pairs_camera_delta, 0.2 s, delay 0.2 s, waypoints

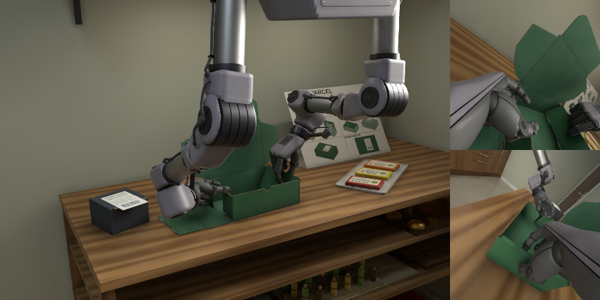R 184 91 1394, -2 97 24, -86 11 -51, 4, tips 15 38 123, 22 69 123, 5 45 63, -12 43 56, -28 41 51. L -14 108 1289, 84 5 55, 54 12 -83, 22, tips 18 -21 124, 23 -72 125, 5 -43 73, -11 -41 65, -27 -38 58. Base. Camera 525, -3 -96 -27

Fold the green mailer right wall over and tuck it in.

R: position x=+2 y=+0 z=+0 rotation rx=-1.0 ry=-0.8 rz=+2.0 grip=+1 thumb thumb_x=+0 thumb_y=-1 thumb_z=+0 index index_x=+0 index_y=+1 index_z=+0 middle middle_x=+0 middle_y=+0 middle_z=+1 ring ring_x=+0 ring_y=+0 ring_z=+0 little little_x=+0 little_y=-1 little_z=+1 | L: position x=+0 y=+2 z=-1 rotation rx=-0.2 ry=+0.1 rz=+0.1 grip=+3 thumb thumb_x=-3 thumb_y=+2 thumb_z=+0 index index_x=+0 index_y=-2 index_z=+0 middle middle_x=+0 middle_y=+0 middle_z=-1 ring ring_x=+0 ring_y=+0 ring_z=+0 little little_x=+0 little_y=+0 little_z=-1 | base forward=+0 left=+0 turn_left=+0.0
